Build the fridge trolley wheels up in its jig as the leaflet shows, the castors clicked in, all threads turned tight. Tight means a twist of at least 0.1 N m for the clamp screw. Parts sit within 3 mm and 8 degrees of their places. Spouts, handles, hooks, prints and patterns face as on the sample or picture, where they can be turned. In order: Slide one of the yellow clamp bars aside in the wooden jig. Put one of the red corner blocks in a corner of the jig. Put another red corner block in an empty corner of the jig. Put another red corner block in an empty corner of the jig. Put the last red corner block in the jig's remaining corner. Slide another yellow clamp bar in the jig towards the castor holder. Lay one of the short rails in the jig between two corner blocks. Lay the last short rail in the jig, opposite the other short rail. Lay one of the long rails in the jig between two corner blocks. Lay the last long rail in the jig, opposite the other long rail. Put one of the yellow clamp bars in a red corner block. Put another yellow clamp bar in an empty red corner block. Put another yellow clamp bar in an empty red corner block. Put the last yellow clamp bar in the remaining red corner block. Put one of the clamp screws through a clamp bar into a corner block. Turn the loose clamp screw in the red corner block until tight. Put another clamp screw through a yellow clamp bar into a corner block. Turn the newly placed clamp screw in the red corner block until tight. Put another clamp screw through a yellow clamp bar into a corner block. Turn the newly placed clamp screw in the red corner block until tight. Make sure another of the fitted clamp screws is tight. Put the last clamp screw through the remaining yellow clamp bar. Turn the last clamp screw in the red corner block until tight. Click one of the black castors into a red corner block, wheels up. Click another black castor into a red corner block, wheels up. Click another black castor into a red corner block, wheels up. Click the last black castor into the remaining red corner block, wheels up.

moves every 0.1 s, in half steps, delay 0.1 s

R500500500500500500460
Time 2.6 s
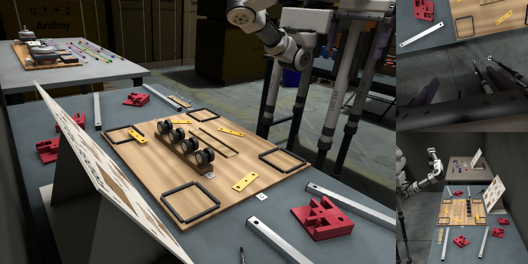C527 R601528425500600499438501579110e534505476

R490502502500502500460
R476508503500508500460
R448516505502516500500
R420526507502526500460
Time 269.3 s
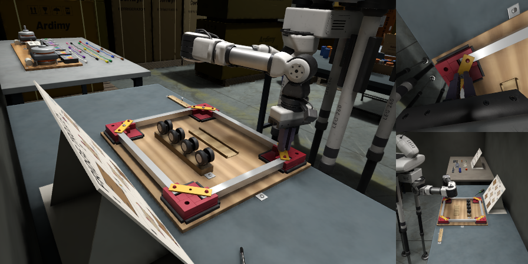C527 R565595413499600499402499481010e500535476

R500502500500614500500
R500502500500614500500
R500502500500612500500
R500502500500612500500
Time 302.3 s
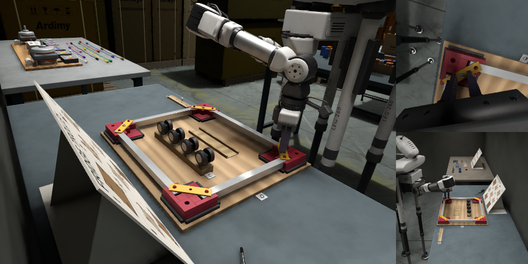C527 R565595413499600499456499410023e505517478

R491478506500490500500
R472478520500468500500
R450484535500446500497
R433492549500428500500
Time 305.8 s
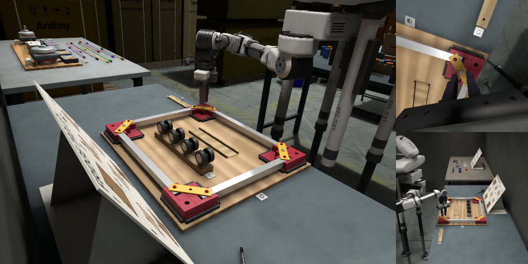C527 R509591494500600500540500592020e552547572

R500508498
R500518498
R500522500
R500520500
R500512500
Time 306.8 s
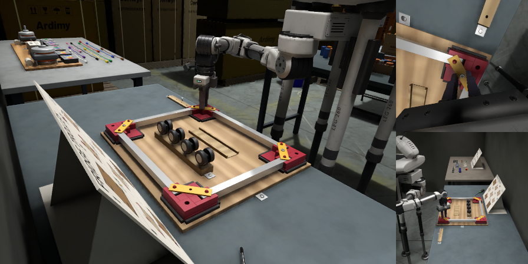C527 R509596494500600500540500592020e553550572

hold
hold
hold
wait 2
R500500500500520500500
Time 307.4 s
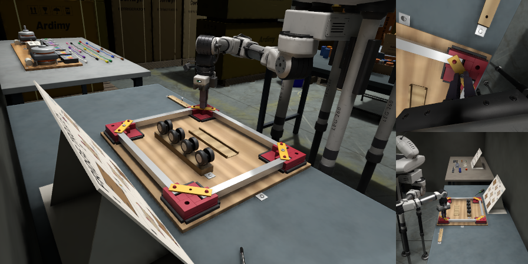C527 R509596494500600500540500592009e552549572

R500500500500536500500
R500500500500528500500
hold
hold
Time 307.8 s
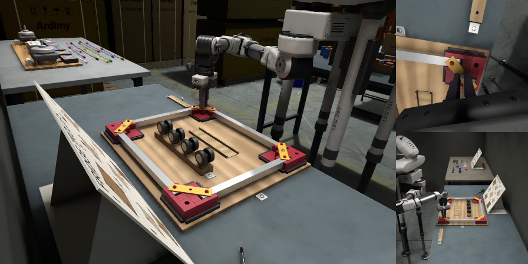C527 R509596494500600500555500584010e553549572

R500500500500520500500
R500500500500536500500
R500500500500528500500
hold
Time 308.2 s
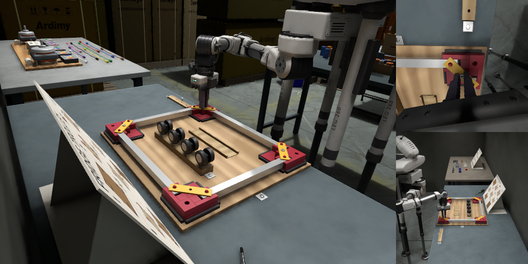C527 R509596494500600500568500573009e553548572

hold
R500500500500520500500
R500500500500536500500
R500500500500528500500
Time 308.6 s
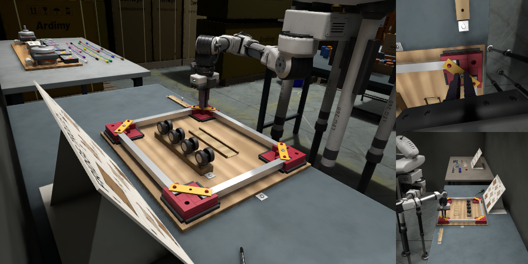C527 R509596494500600500577500563009e553547572

hold
hold
R500500500500520500500
R500500500500536500500
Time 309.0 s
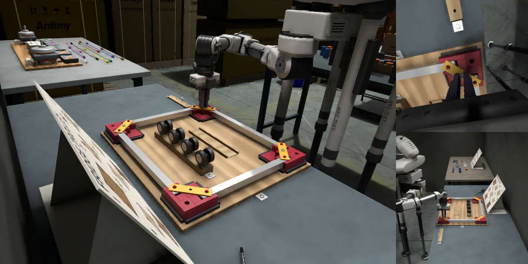C527 R509596494500600500583500555009e553546572

R500500500500528500500
hold
hold
R500500500500520500500e500500500
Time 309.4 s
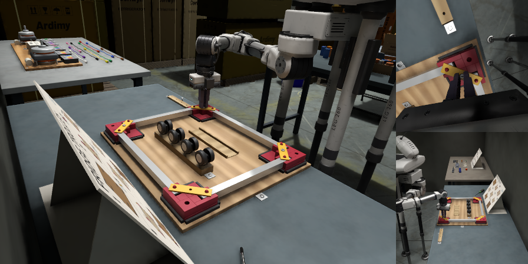C527 R509596494500600500589500545009e553546572

R500500500500536500500
R500500500500528500500
hold
hold
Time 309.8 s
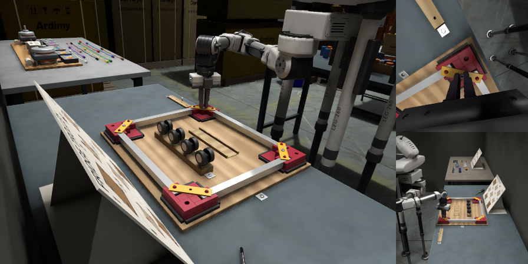C527 R509596494499600500596500529009e553545572

R500500500500502500514
hold
hold
hold
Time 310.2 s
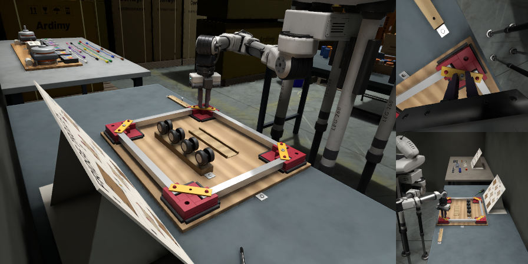C527 R509596494499600500596501528023e553545572

R500498500500498500500
R497488507500494500500
R491478516500486500500
R478480541500462500500
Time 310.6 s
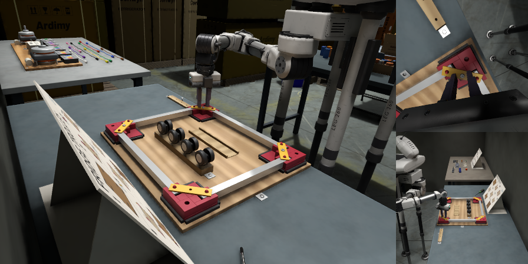C527 R508593495499600500594501533023e554544572

R466486569502438500500
R456494591500420500500
R450498603500408500500
R447502607500404500500
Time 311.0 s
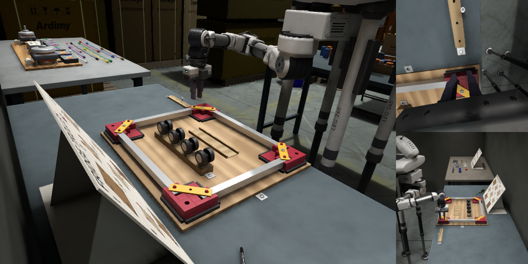C527 R499591513500600500563500577023e563548575

R449506605500406500500e526502507
R453510596500412500500e524478505
R459514584502424502500
R470516560502446502500
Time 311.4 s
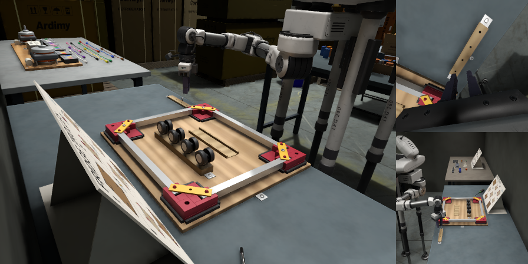C527 R489594533500600500505500600023e568548577

R482516532500468502500
R493512514500486500500
R497504505502496500500
hold
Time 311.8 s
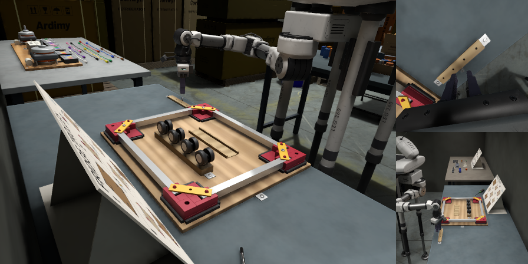C527 R487596538500600501491499600023e568549577

hold
hold
R500512500
R500526500
